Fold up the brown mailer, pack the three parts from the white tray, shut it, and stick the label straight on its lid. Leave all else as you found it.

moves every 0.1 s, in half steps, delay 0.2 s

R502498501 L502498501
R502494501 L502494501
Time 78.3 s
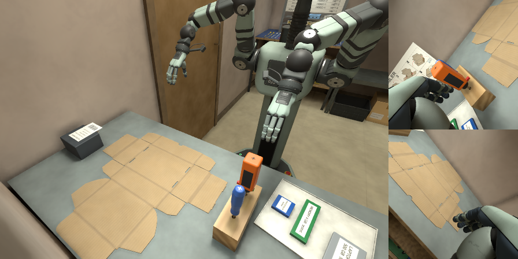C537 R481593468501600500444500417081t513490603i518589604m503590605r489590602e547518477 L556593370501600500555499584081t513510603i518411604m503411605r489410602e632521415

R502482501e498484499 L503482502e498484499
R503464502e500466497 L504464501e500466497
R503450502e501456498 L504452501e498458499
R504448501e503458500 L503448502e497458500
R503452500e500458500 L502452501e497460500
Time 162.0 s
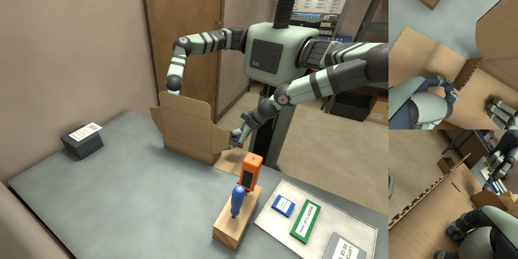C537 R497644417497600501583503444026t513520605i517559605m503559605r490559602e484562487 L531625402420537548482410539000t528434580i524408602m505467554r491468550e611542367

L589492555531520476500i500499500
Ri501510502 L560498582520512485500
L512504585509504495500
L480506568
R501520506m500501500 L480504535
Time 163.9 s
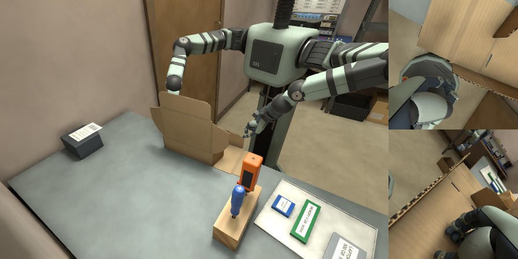C537 R497644417497600502583503444026t513520605i518559605m504559605r490559602e484562487 L550625420435535567470407520000t528434580i524407602m505467554r491468550e622542366

L455496454498500506500
L447496467495502506500
L438496482495502506500
Rm501500500 L436496504495502506500
L440498522494502508500i502501500e445508505
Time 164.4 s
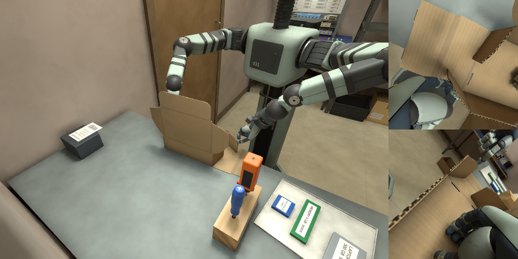C537 R497645417497600502583503444026t513520605i518559605m503558605r490559602e484562487 L540624410433533567475406521000t528434580i523407602m505467554r491468550e617541366

L446498539494500508500
L457500552496498505500
L472502559499496502500i501502500
L485502555
Ri500509502 L500500523497498508500i500502500
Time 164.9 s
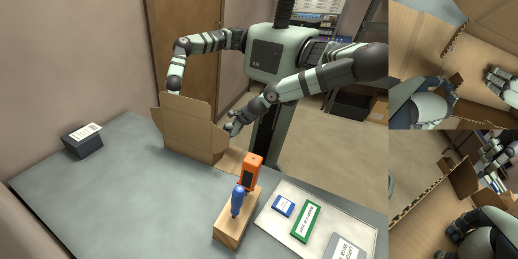C537 R497645417497600502583503444026t513520605i518559605m504558605r490559602e484562487 L524624416432532566481406526000t528434580i525406601m505467554r491468550e602542369

Rm500501501 L513500480489500517500i499502501
L523498444487500523500i499503501
L531498425489500524500i498503501
Rm499500500 L553496422495502516500i499500500
L578494429501506508500i500498500
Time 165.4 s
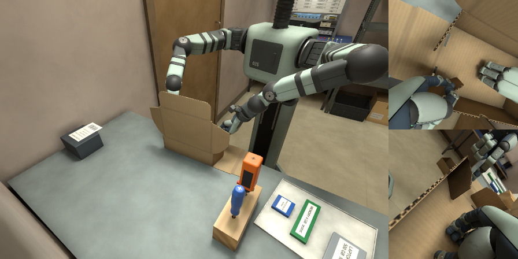C537 R497644417497600501583503444026t513520605i518559605m504559605r490559602e484562487 L524624417428529563490406532000t528434580i525409602m505467554r491468550e604543368

L588496459502504517500
L585504492501500531500i500499500
L574510512500496538500
Rm500501500 L565514521502494540500
L560512524502490542500
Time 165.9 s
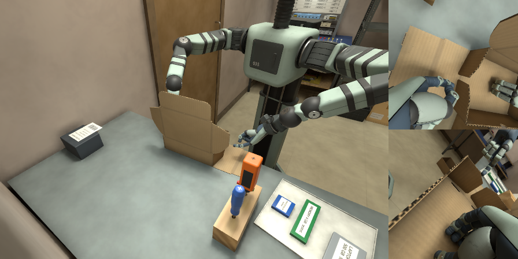C537 R497644417497600502583503444025t513520605i518559605m503558605r490559602e484562487 L543623403425515564509406534000t528434580i524408602m505467554r491468550e638552366

L558508523501486541500
L540504514499488527500
L515502504499496512500
hold
L499500502
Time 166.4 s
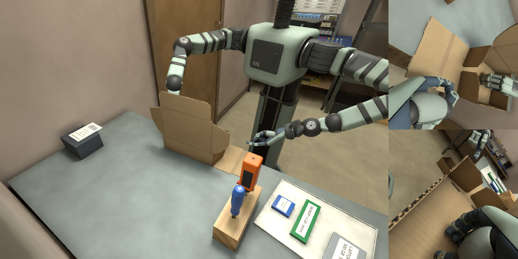C537 R497644417497600502583503444026t513520605i517558605m503559605r490559602e484562487 L559624408418487556537414535000t528434580i524408602m505467554r491468550e659565375

hold
Rm501500500
Lt500504504i499500500m500500502
Lt498520518i497501501m500501515r500503508
Lt493542526i495502502m499483541r500498531
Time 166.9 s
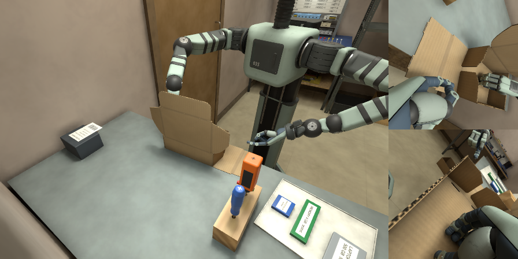C537 R497644417497600502583503444025t513520605i518558605m503559605r490559602e485562487 L559624408419486556539415535000t528434580i524408602m505467554r491468550e660565375

Lt490561520i495504502m499459547r499472550
Lt488555508i496503501m499449534r498441542
Lt490538498r498444521
Lt494520496m500481501
Lm500489499r500488498
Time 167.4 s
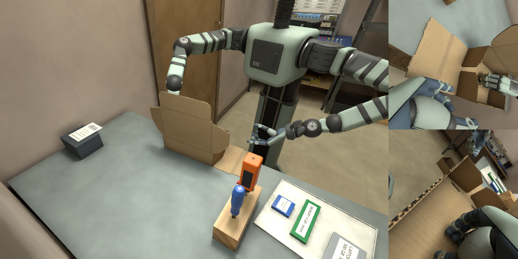C537 R497644417497600502583503444026t513520605i518558605m504559605r490559602e485562487 L559624408419486556539415535056t519491607i518411604m503433604r490445600e660565375

hold
hold
hold
hold
Ri500510501
